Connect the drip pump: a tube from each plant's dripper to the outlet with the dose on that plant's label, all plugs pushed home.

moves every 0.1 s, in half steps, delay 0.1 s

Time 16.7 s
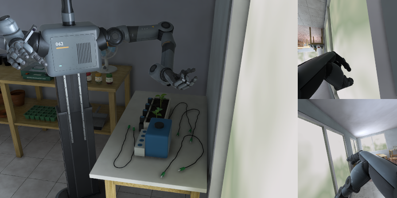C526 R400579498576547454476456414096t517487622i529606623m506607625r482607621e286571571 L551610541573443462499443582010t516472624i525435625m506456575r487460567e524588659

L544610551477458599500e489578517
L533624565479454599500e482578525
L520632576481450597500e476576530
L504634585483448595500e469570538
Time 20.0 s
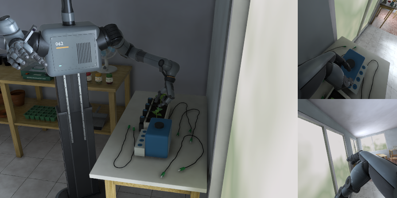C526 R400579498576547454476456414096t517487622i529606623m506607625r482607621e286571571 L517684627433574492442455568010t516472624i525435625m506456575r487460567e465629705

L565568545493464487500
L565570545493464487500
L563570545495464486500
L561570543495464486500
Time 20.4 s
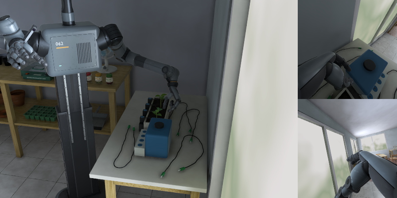C526 R400579498576547454476456414096t517487622i529606623m506607625r482607621e286571571 L532700638447579469420466550010t516472624i525435625m506456575r487460567e459634702

L559574542493464485500
L557576540493464487500
L550576536493464487500
L542572529495466488500
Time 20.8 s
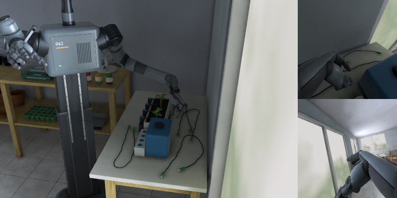C526 R400579498576547454476456414096t517487622i529606623m506607625r482607621e286571571 L543713645462581455409475532010t516472624i525435625m506456575r487460567e457642695

L530564522495468488500
L519550513495472490500
L508532507497480492500
L502520502498488494500
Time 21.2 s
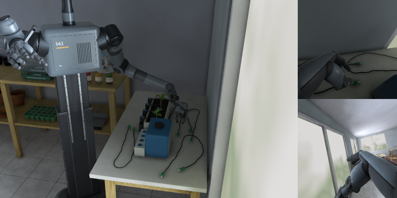C526 R400579498576547454476456414096t517487622i529606623m506607625r482607621e286571571 L552729651483581444402484508010t516472624i525435625m506456575r487460567e456649688

L500508500500494496500
L500502500
hold
hold
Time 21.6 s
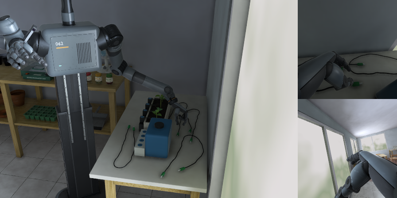C526 R400579498576547454476456414096t517487622i529606623m506607625r482607621e286571571 L552731651488581443401487502010t516472624i525435625m506456575r487460567e454650686

hold
L497508492t500504500i500496500
L493520481500498502500t501508500i501492500
L493530479
L495536484500498500500t500504500
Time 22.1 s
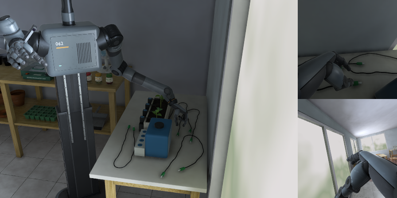C526 R400579498576547454476456414096t517487622i529606623m506607625r482607621e286571571 L552733650488581443401487502012t516474624i525434625m506456575r487460567e454651685

L497542486500498500500i500499500
L497542490
L498532496500498500500
L498520498
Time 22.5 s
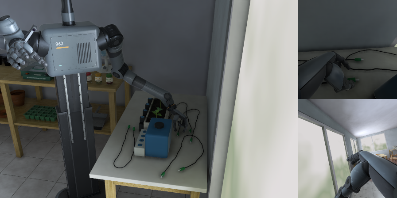C526 R400579498576547454476456414096t517487622i529606623m506607625r482607621e286571571 L551742647488581442401486500021t517479624i526428625m506456575r487460567e457653681

L500510500
hold
hold
hold
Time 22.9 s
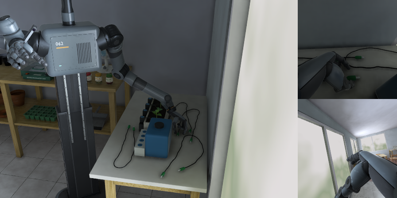C526 R400579498576547454476456414096t517487622i529606623m506607625r482607621e286571571 L551745646489581442401486500021t517479624i526428625m506456575r487460567e458654680

L500502500
L500506500
L500510500
L500512500
L500500500
